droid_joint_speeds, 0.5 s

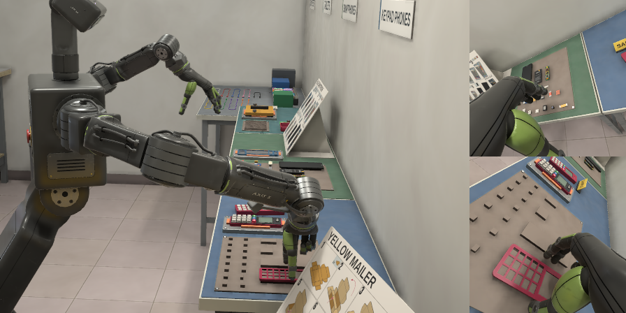R joints 89 70 -109 75 134 -61 -82, 469 -408 918, 0 0 -100, 34 94 0, 67, tips 15 6 125, 24 88 126, 6 88 125, -10 40 66, -21 39 59. L joints 85 71 -58 120 75 -90 45, 447 304 1145, 0 0 -100, -100 0 0, 96, tips 15 12 123, 21 -106 124, 4 -106 125, -13 -107 122, -28 -104 102. Torso joints 455. Base. Camera -83 -1639 1505, 31 92 -24, 95 -31 3

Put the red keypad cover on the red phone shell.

[0.00, -0.01, 0.00, 0.00, 0.00, 0.01, 0.01, 0.30, 0.000, 0.000, 0.000, 0.000, 0.000, 0.000, 0.000, 0.000, 0.000, 0.000, 0.000, 0.000, 0.000, 0.000, 0.000, 0.00, 0.00, 0.00, 0.00, 0.00, 0.00, 0.00, 0.00, 0.000, 0.000, 0.000, 0.000, 0.000, 0.000, 0.000, 0.000, 0.000, 0.000, 0.000, 0.000, 0.000, 0.000, 0.000, 0.000, 0.000, 0.000, 0.000]
